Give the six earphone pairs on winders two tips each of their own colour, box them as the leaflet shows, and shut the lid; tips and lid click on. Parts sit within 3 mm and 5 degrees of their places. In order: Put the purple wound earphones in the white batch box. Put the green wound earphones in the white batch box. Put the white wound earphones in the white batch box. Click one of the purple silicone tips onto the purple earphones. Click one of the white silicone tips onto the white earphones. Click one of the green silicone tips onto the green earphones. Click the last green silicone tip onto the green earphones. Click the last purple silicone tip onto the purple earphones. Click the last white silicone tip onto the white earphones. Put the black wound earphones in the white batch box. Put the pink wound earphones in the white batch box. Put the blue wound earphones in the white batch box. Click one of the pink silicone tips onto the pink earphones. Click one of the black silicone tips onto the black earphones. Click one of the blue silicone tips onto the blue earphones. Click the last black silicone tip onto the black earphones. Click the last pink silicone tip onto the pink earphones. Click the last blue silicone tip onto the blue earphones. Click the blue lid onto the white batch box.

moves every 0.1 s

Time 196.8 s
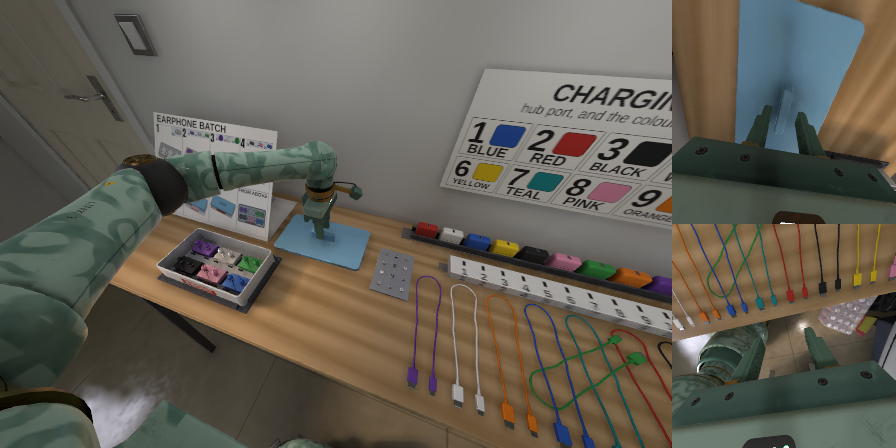C545 R619586236500600500594500466056e621547165 L490617359500600500467500405034e428553324

L500510500
L500509500
L500507500
L500505499
hold
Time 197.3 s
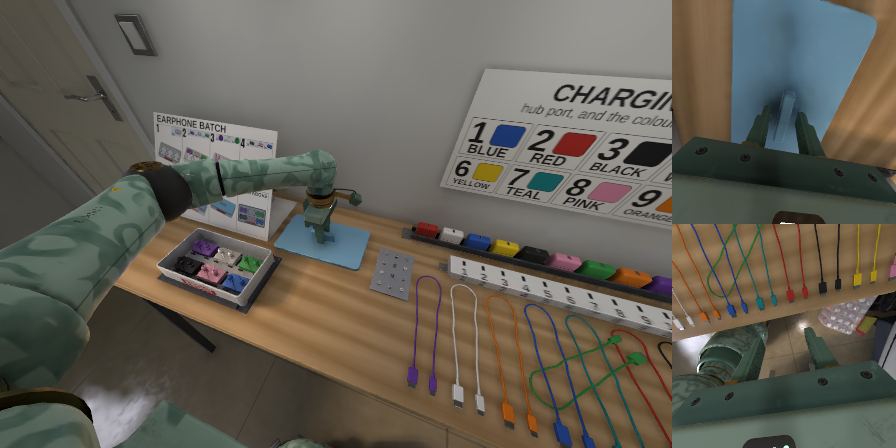C545 R619586236500600500594500466056e622547165 L490621359500600500467500405034e429555323

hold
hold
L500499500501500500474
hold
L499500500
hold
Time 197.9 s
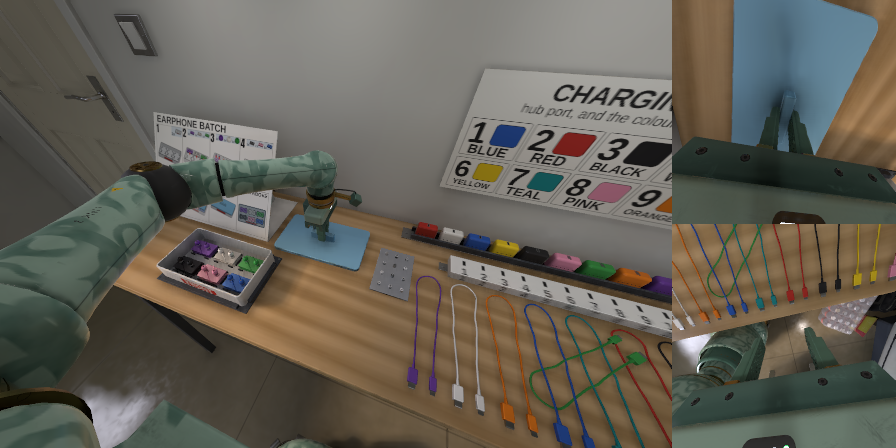C545 R619586236500600500594500466056e622547165 L490621359500600500467500405013e429556323

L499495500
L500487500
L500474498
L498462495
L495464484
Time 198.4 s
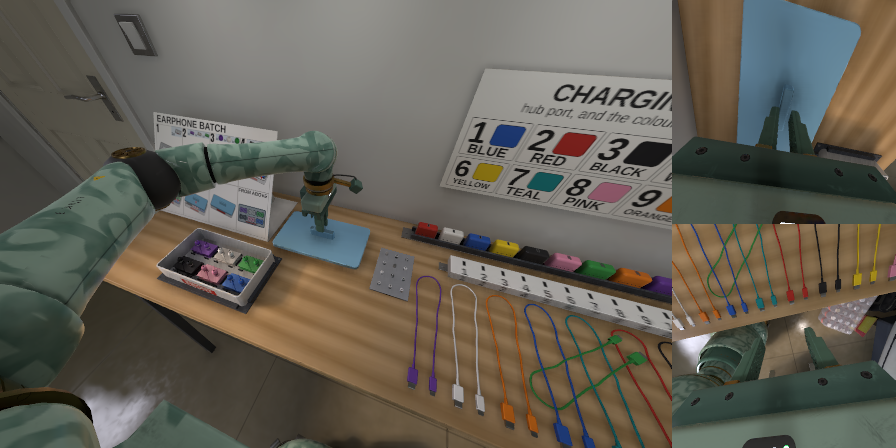C545 R619586236500600500594500466056e622547165 L490609358501600501467501405015e427550324

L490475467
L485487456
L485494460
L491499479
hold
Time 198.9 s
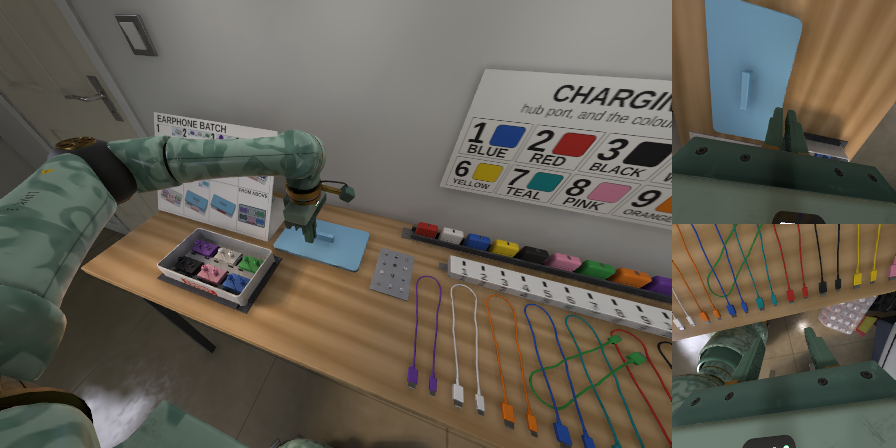C545 R619586236500600500594500466056e622547165 L484604341501600501467501405006e415545321

hold
L500500499
L499500502500500500528
L498502510
L496504521
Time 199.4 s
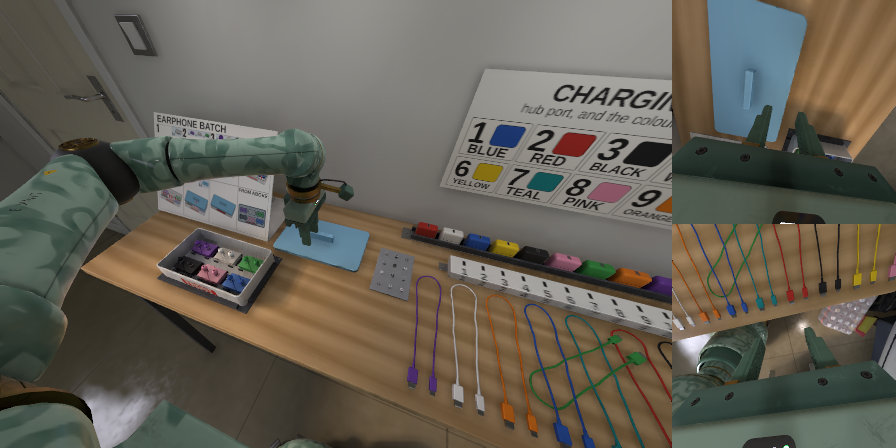C545 R619586236500600500594500466056e622547165 L484605345500600500467500405034e415545321

L493507533
L491509539
L493508534500501500500
L495505524
L497502512
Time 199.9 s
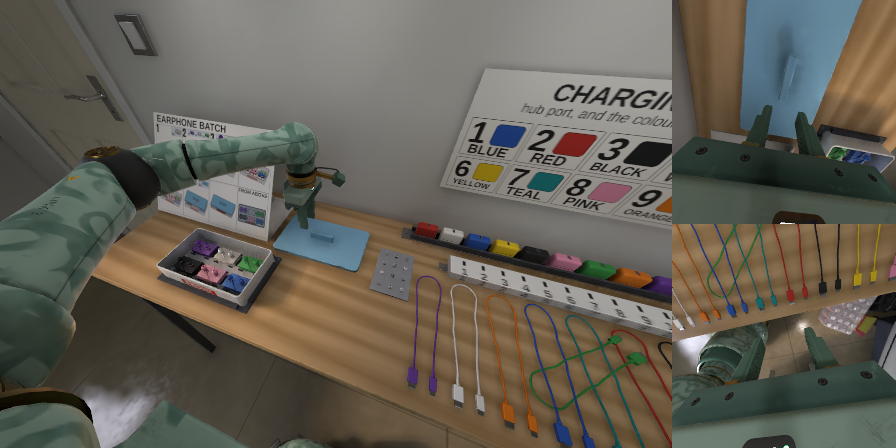C545 R619586236500600500594500466056e622547165 L480608361500600499467500406034e420549322

hold
hold
L501501499
L506505497
L512508495
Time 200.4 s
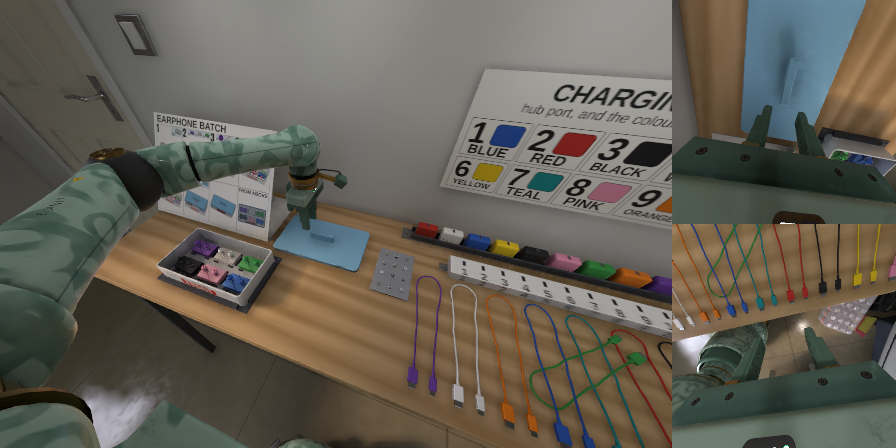C545 R619586236500600500594500466056e622547165 L482610361500600500466500406034e421550323

L514510495
L514510495
L513510495
L513510495
L508511496
